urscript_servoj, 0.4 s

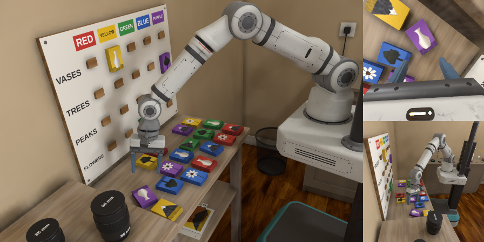R joints -54 53 80 6 36 -86, 448 566 844, 7 20 -98, 69 70 19, 72. Torso joints 500. Camera -200 1028 1436, 62 -63 -47, -74 -66 -9
servoj([-0.9490, 0.9185, 1.3894, 0.1107, 0.6312, -1.5042])
rq_move(87)
set_torso([0.500])

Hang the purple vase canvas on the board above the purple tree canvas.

servoj([-1.0086, 1.0107, 1.2012, 0.0444, 0.8401, -1.6755])
